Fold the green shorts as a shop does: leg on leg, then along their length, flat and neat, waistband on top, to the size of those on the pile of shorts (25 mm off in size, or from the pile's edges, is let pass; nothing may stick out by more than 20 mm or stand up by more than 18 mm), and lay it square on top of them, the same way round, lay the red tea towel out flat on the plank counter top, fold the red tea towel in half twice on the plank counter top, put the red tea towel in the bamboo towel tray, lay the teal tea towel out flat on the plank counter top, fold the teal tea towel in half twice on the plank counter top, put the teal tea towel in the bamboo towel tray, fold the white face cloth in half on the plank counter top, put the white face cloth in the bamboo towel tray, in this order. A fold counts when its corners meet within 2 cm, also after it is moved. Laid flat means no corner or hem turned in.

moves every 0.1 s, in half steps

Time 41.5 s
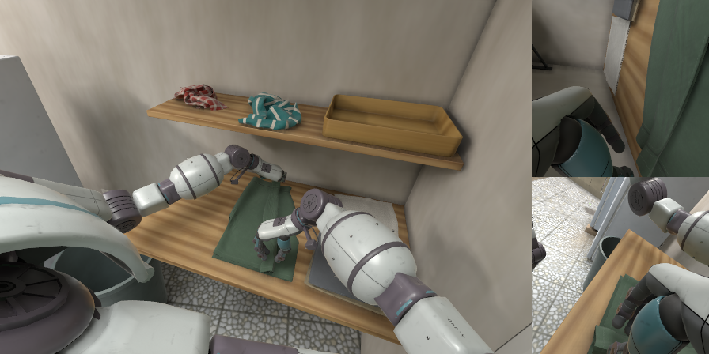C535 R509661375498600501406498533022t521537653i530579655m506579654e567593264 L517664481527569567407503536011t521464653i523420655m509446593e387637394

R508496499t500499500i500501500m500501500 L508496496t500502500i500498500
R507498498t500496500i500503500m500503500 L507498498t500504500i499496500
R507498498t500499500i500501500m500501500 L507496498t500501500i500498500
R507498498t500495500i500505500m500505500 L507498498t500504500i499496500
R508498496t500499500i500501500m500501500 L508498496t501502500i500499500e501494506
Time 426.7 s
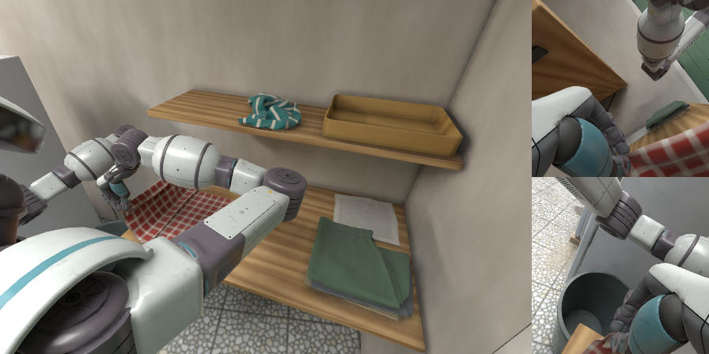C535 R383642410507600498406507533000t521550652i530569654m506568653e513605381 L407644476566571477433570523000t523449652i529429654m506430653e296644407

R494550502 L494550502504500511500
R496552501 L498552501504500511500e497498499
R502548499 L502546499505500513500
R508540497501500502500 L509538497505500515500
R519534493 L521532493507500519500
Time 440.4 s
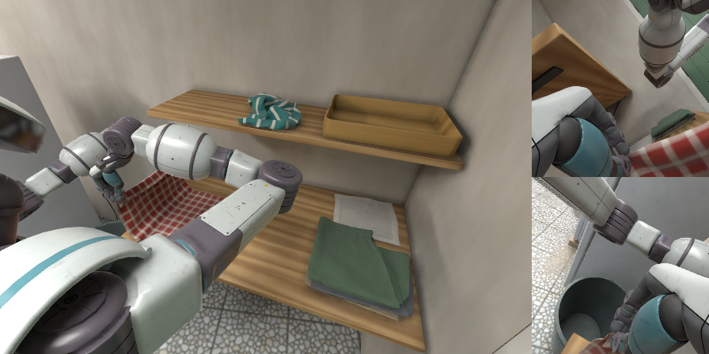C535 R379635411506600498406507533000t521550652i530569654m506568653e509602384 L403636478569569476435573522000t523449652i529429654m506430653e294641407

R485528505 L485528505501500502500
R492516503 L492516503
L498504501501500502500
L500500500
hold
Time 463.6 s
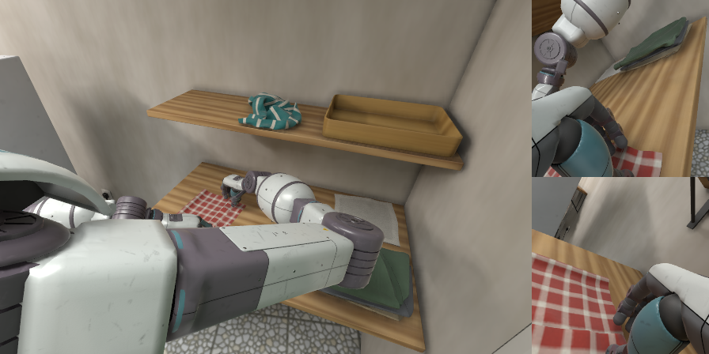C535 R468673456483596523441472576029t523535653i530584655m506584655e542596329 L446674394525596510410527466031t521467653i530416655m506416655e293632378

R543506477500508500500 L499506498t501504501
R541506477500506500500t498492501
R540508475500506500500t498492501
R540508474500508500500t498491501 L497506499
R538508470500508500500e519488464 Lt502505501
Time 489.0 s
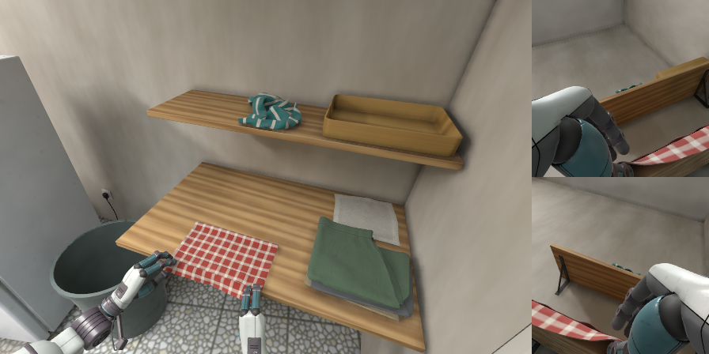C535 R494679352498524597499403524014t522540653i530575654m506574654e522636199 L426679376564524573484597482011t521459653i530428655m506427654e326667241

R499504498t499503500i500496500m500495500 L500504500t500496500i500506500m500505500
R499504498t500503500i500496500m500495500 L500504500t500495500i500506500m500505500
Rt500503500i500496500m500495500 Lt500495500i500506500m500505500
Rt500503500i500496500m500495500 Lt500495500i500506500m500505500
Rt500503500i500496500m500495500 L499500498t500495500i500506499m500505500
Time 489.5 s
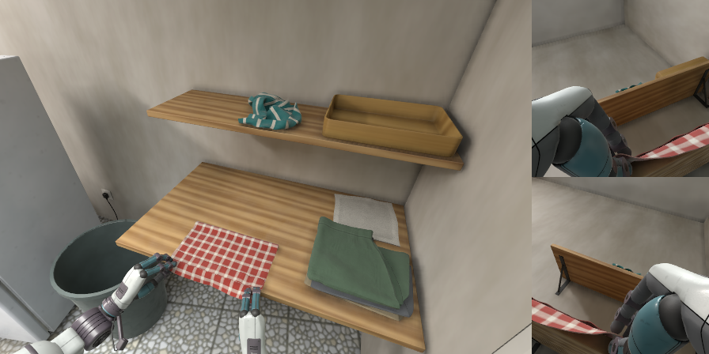C535 R494679352498524597499403524003t521544653i530569655m506567655e521636199 L426679376564524573484597482000t521454654i530435656m506435655e327667241

Rt500504500i500495500m500495500 Lt500494500m500505500
Ri500495500m500495500 Lt500496499i500504499m500502500
Rt500504501i500495500 Lt501490497i500509497m500503499
Rt500506500i500495499m500496499 Lt501485495i499512496m500504498
Rt500508499m500498499 Lt502481494i499514495m500505497
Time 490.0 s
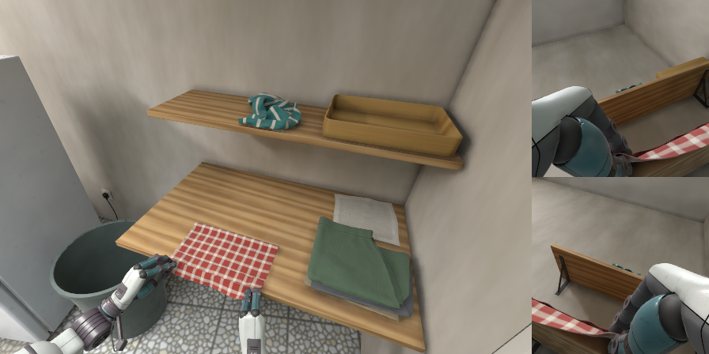C535 R494679352498524597499403524000t521545655i530565655m506564656e521636199 L426679375564524573484597482000t521453654i530436655m506438654e326667241

R501502502t501509498i500494498m500495498
Rt501513496i499490497m501493497 Lm501504498
Rt502518494i499486495m501491496
Rt502519493
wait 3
R501492502498500501500 L501490502
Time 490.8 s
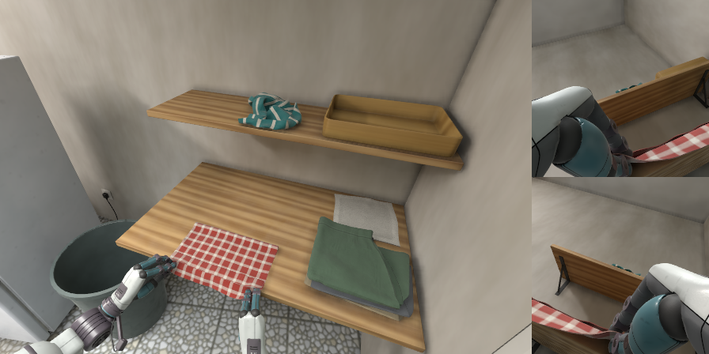C535 R494679352498524597499403524000t521546654i530563655m506563656e521636199 L426679375564524573484597482000t521453654i531436655m506439654e326667241

R501480504496500501500 L503476503496500501500
R503462508494500500500 L504460505495500504500
R501450508492500501500t501518494 L504450505494500506500
R502440512489500500500e516478480 L503442509494500506500
R503436516489500500500 L505436515492500507500
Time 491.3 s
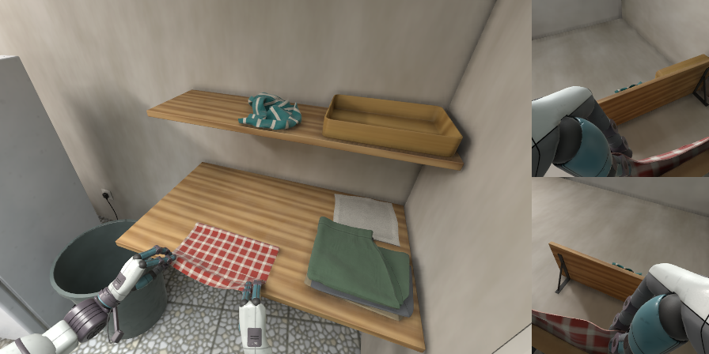C535 R494669353498530595499405530000t522547654i530563655m506561655e525632196 L427669377563530572480595478000t521453654i531436655m506439654e322666242

R508436523489500500500 L508436523492500507500
R511438530489500500500 L511438530492500507500
R513440536487500500500 L513440536492498507500
R514440540487500500500 L515440537490498508500
R514440540489500500500 L514440540490500508500
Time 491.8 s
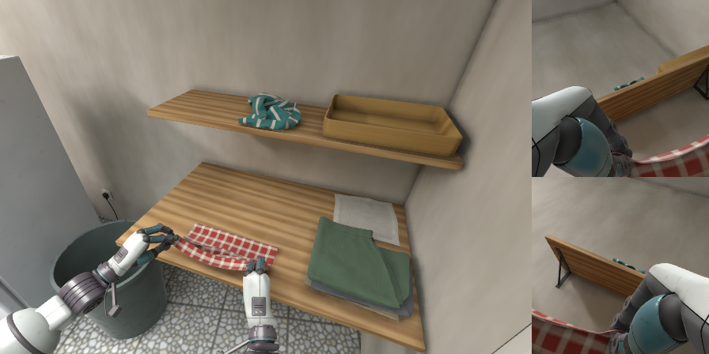C535 R497654361499540591499409540000t522547654i530563655m506560655e528628196 L430654385560540569474592470000t521453654i531436655m506439654e316666254

R514440540489500500500 L514440540492500507500
R513440538489500500500 L513440536492500507500
R514438533490500501500 L511438532492500507500
R512436530490500501500 L511436530492500507500
R508436529489500500500 L510436528492500507500
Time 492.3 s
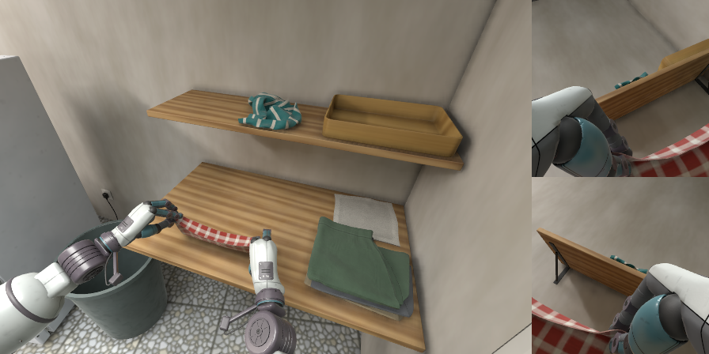C535 R500638370498549587499413549000t522547654i530563655m506560655e529629200 L433638394557549566468587463000t521453654i531436655m506439654e311662275

R510436528489500500500 L510436528492500507500
R509438526489500500500 L509434526492500507500
R510438524489500500500e572402547 L509436525492500507500
R509436525489500500500e562404544 L508434523492500507500
R510440522489500500500e547418539 L507440521494502506500
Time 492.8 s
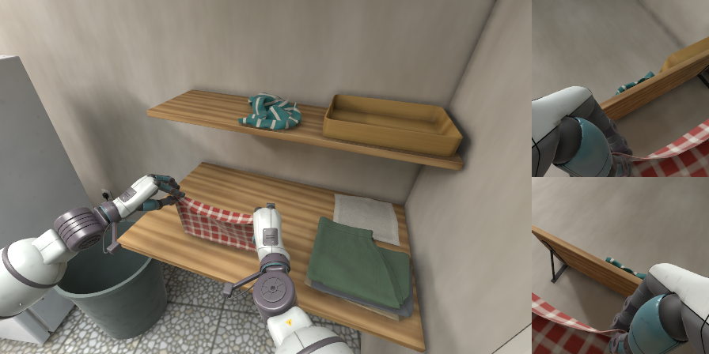C535 R502622377499557582499418557000t522547654i530564655m506560655e546606212 L435622400554558562462582456000t521453654i531436655m506439654e308655295

R506446517489500500500 L507444519495502504500
R504460511492500501500 L505460513495500504500e493474553
R503468509496500499500 L503468509497500503500e497478539
R501484504 L500482506
L501494502498500501500
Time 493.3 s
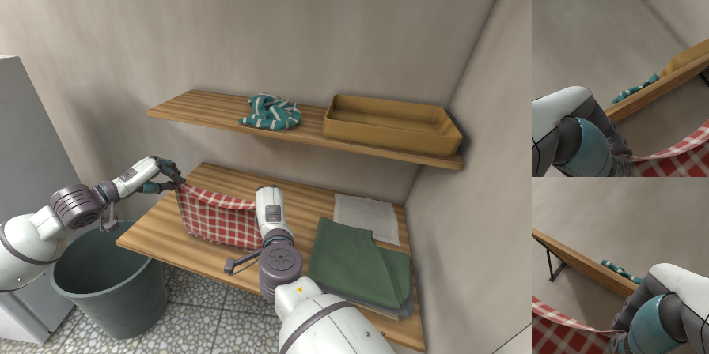C535 R503612380499561579499421561000t522547654i530564655m506560655e552595217 L436612404552561560459579454000t521452654i531436655m506439654e307649308

hold
hold
hold
hold
hold
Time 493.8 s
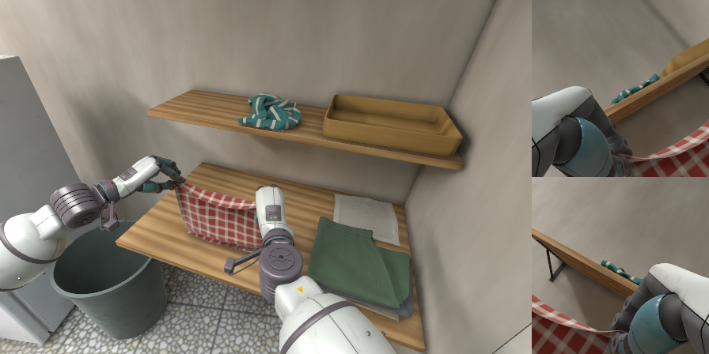C535 R503612380499561579499421561000t522547654i530564655m506560655e552595217 L436612404552562559459579454000t521452654i531436655m506439654e307649308

hold
hold
hold
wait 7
Re490522497
Re480544492
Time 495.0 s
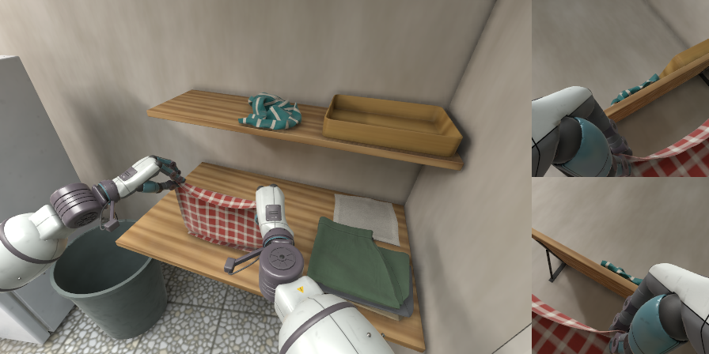C535 R503612380499561579499421561000t522547654i530564655m506560655e551596217 L436613404552562559459579454000t521452654i531436655m506439654e307649308

R500502500e473558488
Re469558490
Re467558490
Re466558493
Re465558495
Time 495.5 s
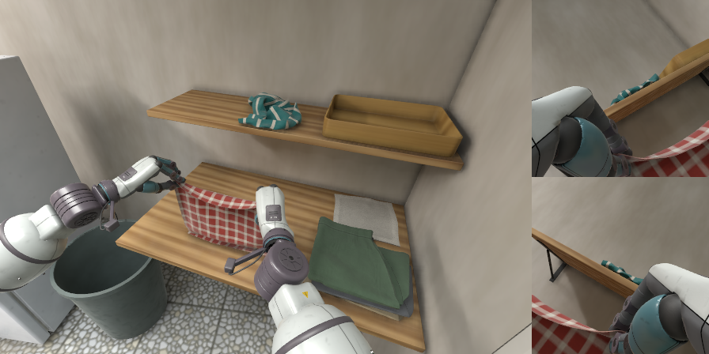C535 R503612380499561579499421561000t522547654i530564655m506560655e544611214 L436613404552562559459579454000t521452654i531436655m506439654e307649308

Re463556496
Re461554497
Re460554499
Re458554502
Re456554503
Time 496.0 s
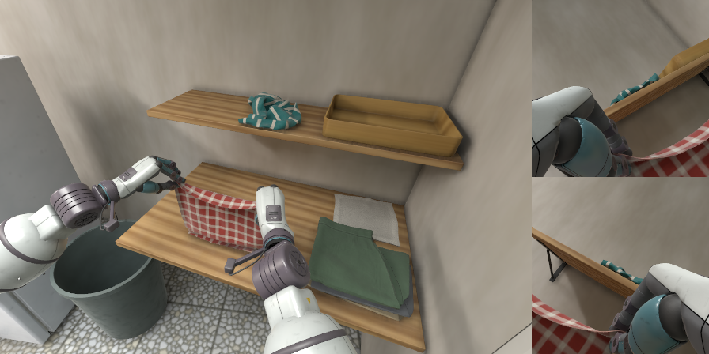C535 R504612380499561579499421561000t522547654i530564655m506560655e534624213 L436613404552562559459579454000t521452654i531436655m506439654e307649308

Re453554506
Re450554507
R498500501e444554509
Re441554512
Re437554514
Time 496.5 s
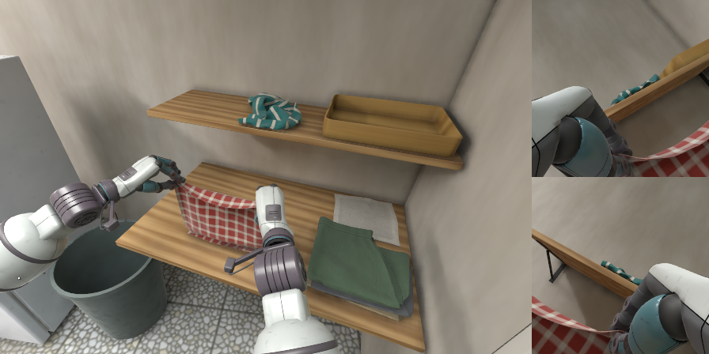C535 R503612380499561579499421561000t522547654i530564655m506560655e521638215 L436612404552562559459579454000t521452654i531436655m506439654e307649308

Re455540511
hold
hold
hold
R500500500498500501500
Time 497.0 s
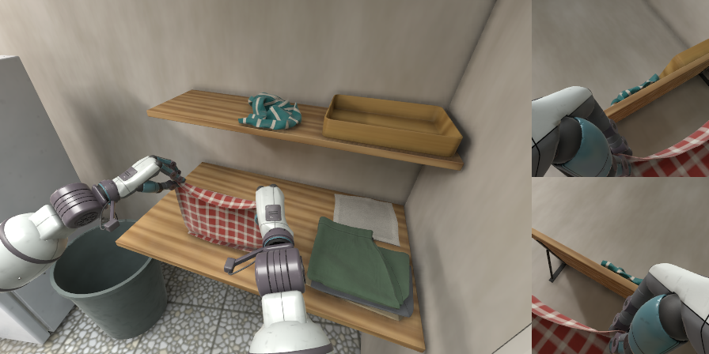C535 R504612380499561579499421561000t522547654i530564655m506560655e516643216 L436612404552562559459579454000t521452654i531436655m506439654e307649308

hold
hold
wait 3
R501490502 L501490502
R501478504 L499478504
R505462507498500501500 L499462509498500501500
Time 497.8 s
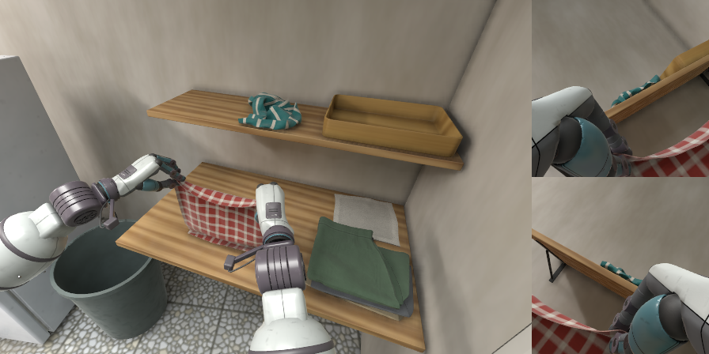C535 R504610381499562579499421562000t522547654i530564655m506560655e517642217 L436610404552562559459579454000t521452654i531436655m506439654e307649309

R505454509 L500454511
R505442509497500499500 L500440511499500503500
R505440507496500499500 L498438507497500503500
R504432505 L498432505
R501432502498500501500e518478534 L499434503497500503500
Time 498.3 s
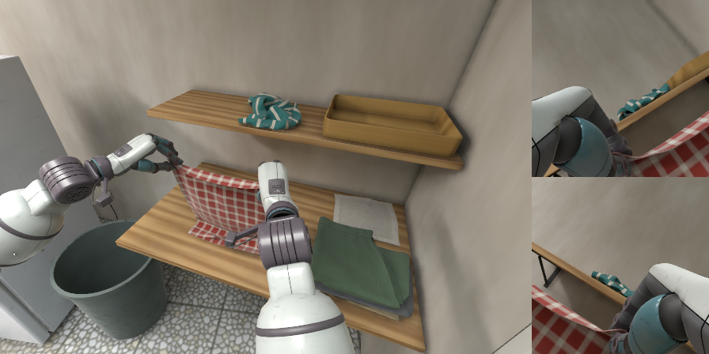C535 R505596382499564577499423564000t522547654i530564655m506560655e523636225 L436596406551564558458577452000t521452654i531436655m506439654e308642320

R499432498498500501500e518478532 L499434498
R499432496496500499500e521474531 L499432496
R500434494e525472529 L498434494498500501500
R497432491 L497432491496500501500
R496434489498500501500 L496434489e507462544
